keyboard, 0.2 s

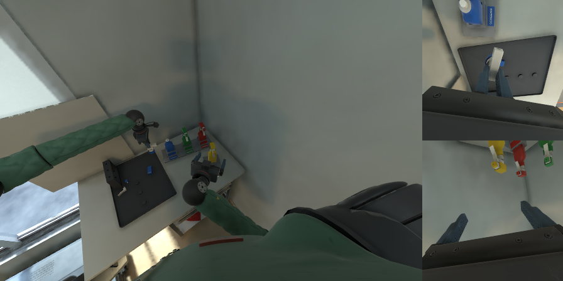R 4 553 372, 28 36 89, -95 0 30, 110. L -381 667 549, 0 100 0, 24 0 -97, 15. Base. Camera 901, 0 75 66, 100 0 0

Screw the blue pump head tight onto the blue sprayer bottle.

L> d27 r15 w37 e4 x5
